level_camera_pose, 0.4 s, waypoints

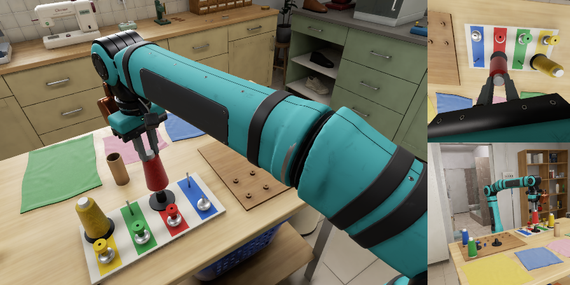R -174 387 456, 0 100 0, -67 0 -74, 23. Camera 579, -3 63 78, 100 6 0
R456597364500600500433500426023

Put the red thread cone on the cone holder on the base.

R456599364500600500433500426012
